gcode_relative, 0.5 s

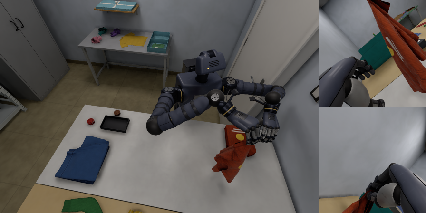R 551 -22 1373, 58 30 -76, 69 32 65, 0, tips 14 41 125, 21 51 126, 2 47 125, -13 47 121, -28 48 109. L 479 177 1182, 35 -23 -91, -76 49 -42, 60, tips 15 -9 125, 21 -84 125, 4 -84 125, -12 -85 121, -27 -87 110. Base. Camera 722 -461 1908, -61 16 -78, 24 97 2

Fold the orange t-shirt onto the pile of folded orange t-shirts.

T1 G91 G1 X-15.7 Y-6.1 Z62.9 A0.6 B-4.3 C3.4 S0.0
T2 G91 G1 X0.0 Y0.0 Z0.0 A0.0 B0.0 C0.0 S59.8
